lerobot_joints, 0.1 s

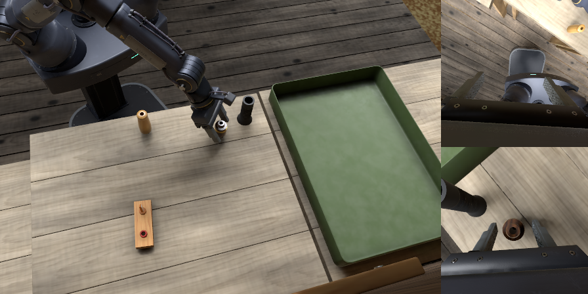R joints -36 60 -14 76 -8 30 3, 596 88 36, 36 22 -91, 51 -86 0, 64. L joints -18 -2 9 90 -18 101 25, 325 193 356, 0 0 -100, 0 -100 0, 110. Torso joints 532. Base. Camera 968 -290 904, -33 34 -88, 64 77 6
{"right_j1.pos": -35.6, "right_j2.pos": 60.1, "right_j3.pos": -13.6, "right_j4.pos": 75.6, "right_j5.pos": -8.3, "right_j6.pos": 29.5, "right_j7.pos": 2.6, "right_grip.pos": 58, "left_j1.pos": -17.9, "left_j2.pos": -2.5, "left_j3.pos": 9.4, "left_j4.pos": 89.9, "left_j5.pos": -17.7, "left_j6.pos": 101.5, "left_j7.pos": 25.1, "left_grip.pos": 100, "t1.pos": 531.7, "forward.pos": 0.0, "left.pos": 0.0, "turn_left.pos": 0.0}

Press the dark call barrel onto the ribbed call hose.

{"right_j1.pos": -35.5, "right_j2.pos": 60.7, "right_j3.pos": -13.6, "right_j4.pos": 75.2, "right_j5.pos": -8.3, "right_j6.pos": 29.2, "right_j7.pos": 2.6, "right_grip.pos": 58, "left_j1.pos": -17.9, "left_j2.pos": -2.5, "left_j3.pos": 9.4, "left_j4.pos": 89.9, "left_j5.pos": -17.7, "left_j6.pos": 101.5, "left_j7.pos": 25.1, "left_grip.pos": 100, "t1.pos": 531.7, "forward.pos": 0.0, "left.pos": 0.0, "turn_left.pos": 0.0}
